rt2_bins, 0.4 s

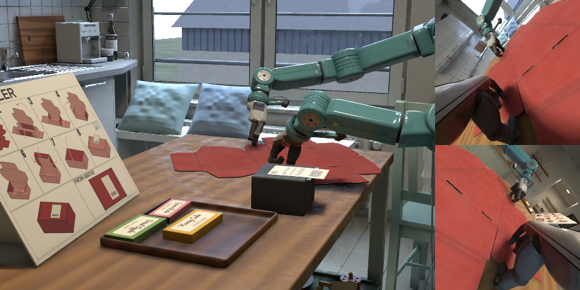R 644 -195 850, 18 10 -98, 16 98 13, 28, tips 14 16 107, 16 76 108, 7 43 74. L 620 130 850, 19 -7 -98, -30 94 -12, 28, tips 16 -17 107, 16 -76 108, 6 -43 74. Base. Camera 873 1628 1253, -6 -98 -21, -100 7 0

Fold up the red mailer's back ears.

0 120 146 133 130 145 112 187 129 129 127 128 128 128 128 128 128 138 146 133 121 144 113 186 128 128 128 128 128 128 128 128 128 128 128 128
